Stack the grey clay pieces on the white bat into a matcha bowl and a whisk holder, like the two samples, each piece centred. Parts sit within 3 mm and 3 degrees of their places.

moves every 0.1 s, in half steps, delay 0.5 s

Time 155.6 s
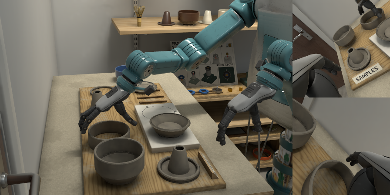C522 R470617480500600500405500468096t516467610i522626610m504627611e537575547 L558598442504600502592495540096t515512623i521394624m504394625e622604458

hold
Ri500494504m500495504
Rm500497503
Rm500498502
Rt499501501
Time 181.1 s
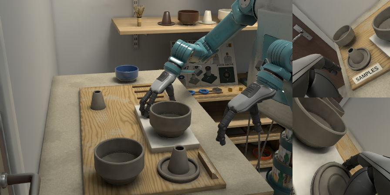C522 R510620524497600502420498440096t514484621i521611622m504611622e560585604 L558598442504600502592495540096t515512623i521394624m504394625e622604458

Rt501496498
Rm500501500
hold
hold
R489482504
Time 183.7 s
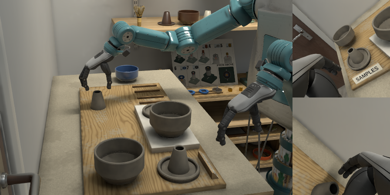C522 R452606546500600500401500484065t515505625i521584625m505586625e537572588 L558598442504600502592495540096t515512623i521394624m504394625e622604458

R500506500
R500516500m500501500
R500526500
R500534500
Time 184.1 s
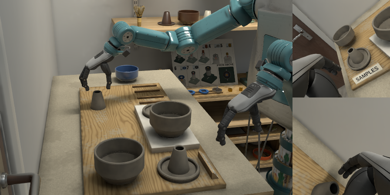C522 R452606546500600500401500484060t515508625i521583625m505584625e537573588 L558598442504600502592495540096t515512623i521394624m504394625e622604458

R500536500
R500534500
R500528500
R500522500
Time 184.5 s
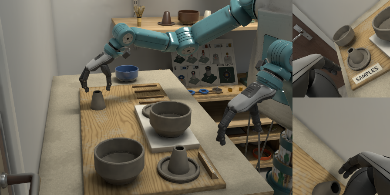C522 R452608546500600500401500484063t515508625i521586625m504586625e537573587 L558598442504600502592495540096t515512623i521394624m504394625e622604458

R500514500
hold
hold
Rt500502500i500497500m500497500
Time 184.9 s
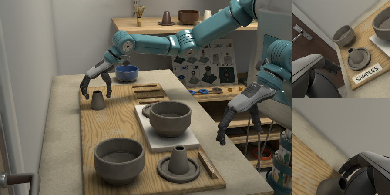C522 R452616546500600500401500484063t515508625i521586625m504586625e538575587 L558598442504600502592495540096t515512623i521394624m504394625e622604458

Rt500507500i500491500m500492500
Rt500511500i500488500m500488500
Rt500510500i500489500m500488500
Rt500509500i500495500m500495500
Rt500499500i499500500m501500500
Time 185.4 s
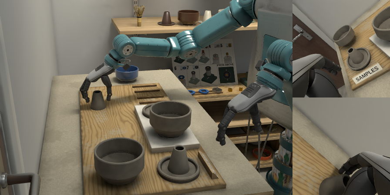C522 R452618546500600500401500484063t515508625i521586625m504586625e539576586 L558598442504600502592495540096t515512623i521394624m504394625e622604458

Rt500503499i500498499m500499499
Rt500506498i500495499m500497499
hold
Rt500508499i500495500m500496500
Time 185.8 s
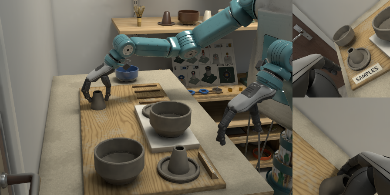C522 R452618546500600500401500484042t515517625i521574625m504575625e539576586 L558598442504600502592495540096t515512623i521394624m504394625e622604458

hold
hold
Rm500497499
R500498500
R503488500500494500500
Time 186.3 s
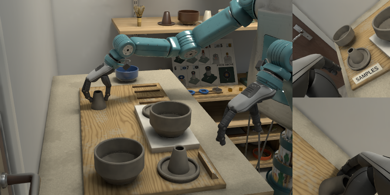C522 R452618546500600500401500484041t515518624i521573625m504574625e539576586 L558598442504600502592495540096t515512623i521394624m504394625e622604458

R507476498500488500500
R518466494500484500500
R534460486500484500500e505490532
R558462477500484500500e515496539
R579466470500484500500
R591468465498482499500
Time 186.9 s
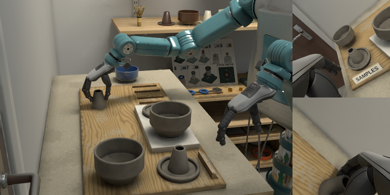C522 R452617546500600500402500481040t515518624i521572626m504574626e539576587 L558598442504600502592495540096t515512623i521394624m504394625e622604458

R598472462498484499500
R602480460498484499500
R606486458501484498500
R605492460501484498500
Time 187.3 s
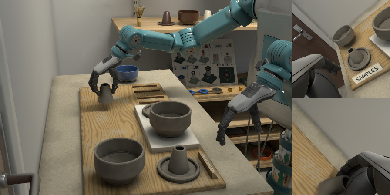C522 R462609542499600500405500469040t515518624i521572626m504574626e540575593 L558598442504600502592495540096t515512623i521394624m504394625e622604458

R602500460500484497500
R591506465498484499500
R577510469498484499500
R556518477501482498500
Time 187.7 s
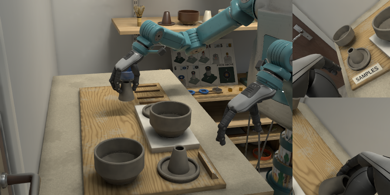C522 R483604534499600500409499458040t515518624i521572626m504574626e546576600 L558598442504600502592495539096t515512623i521394624m504394625e622604458

R534520486501484498500
R515514494500490500500
R504506498498496499500
hold
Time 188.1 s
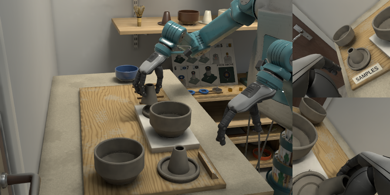C522 R503604527499600500415499448040t515518624i521572626m504574626e551579603 L558598442504600502592495539096t515512623i521394624m504394625e622604458

R500500500
hold
R500508500
R501516498
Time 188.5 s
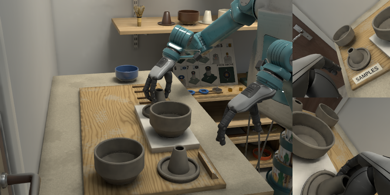C522 R509607524499600500420500440040t515518624i521572626m504574626e554581604 L558598442504600502592495539096t515512623i521394624m504394625e622604458

R501520498
R500516500
hold
hold
R500500500
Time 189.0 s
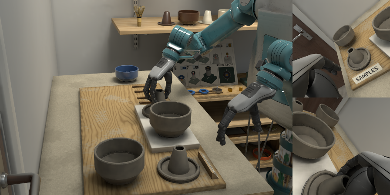C522 R509608524500600500420500440040t515518624i521572626m504574626e554581604 L558598442504600502592495540096t515512623i521394624m504394625e622604458

hold
Rt500506499i500497499
Rt500502500i500499500m500499500
Rt500499500i500501500m500501500
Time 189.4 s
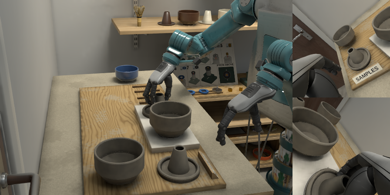C522 R510611524500600500420500440040t515518624i521572626m504574626e555582604 L558598442504600502592495540096t515512623i521394624m504394625e622604458

Rt500499500i500502500m500502500
Rt500498500i500502500m500502500
Rt500498500i500503500m500503500
Rt500495500i500507500m500506500
Rt500497500i500507500
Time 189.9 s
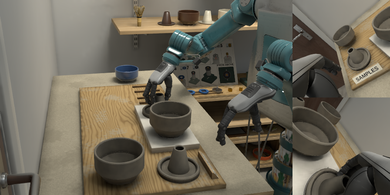C522 R509611524500600500420500440040t515518624i521572625m504574626e555582604 L558598442504600502592495540096t515512623i521394624m504394625e622604458

Rt500498500
hold
hold
hold
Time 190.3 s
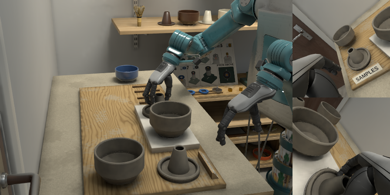C522 R510611524500600500420500440045t515515624i521575626m504576626e555582604 L558598442504600502592495540096t515512623i521394624m504394625e622604458

R500482500
R499462502
R496442505
R496432512t500498500i500502500m501502500
R488426529t500492500i500507500m501508500
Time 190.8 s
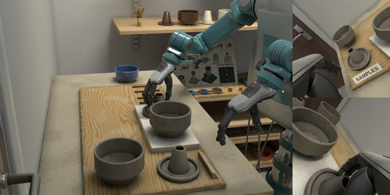C522 R509611524500600500420500440054t515512624i522582626m504581626e555582604 L558598442504600502592495540096t515512623i521394624m504394625e622604458

R484424543t500487500i500512500m500513500
R483430548
R484442543
R486454535
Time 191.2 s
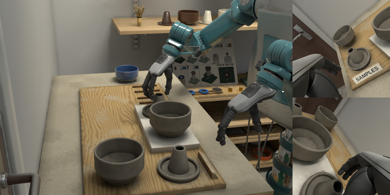C522 R509602525500600500420500440054t515512624i522582626m504581626e553580604 L558598442504600502592495540096t515512623i521394624m504394625e622604458

R487466526
R493482515
hold
hold
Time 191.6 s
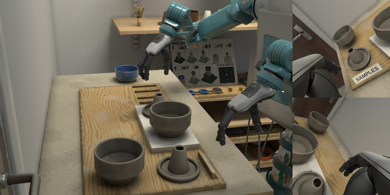C522 R506587533500600500420500440078t515500625i522593626m504594626e549572608 L558598442504600502592495539096t515512623i521394624m504394625e622604458

hold
hold
hold
hold
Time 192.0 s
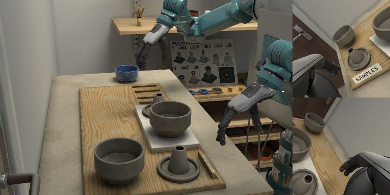C522 R504581538500600500420500440080t515499624i522594626m504595626e548567612 L559598442504600502592495540096t515512623i521394624m504394625e622604458

hold
hold
hold
hold
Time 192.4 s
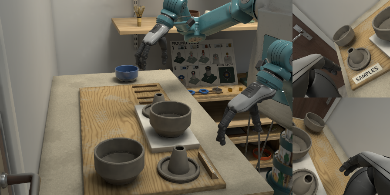C522 R504581538500600500420500440080t515499624i522594626m504595626e548567612 L558598442504600502592495540096t515512623i521394624m504394625e622604458

hold
hold
hold
hold
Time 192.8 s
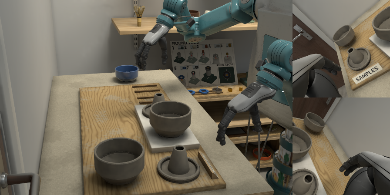C522 R504581538500600500420500440080t515499624i522594626m504595626e548567612 L558598442504600502592495540096t515512623i521394624m504394625e622604458

done
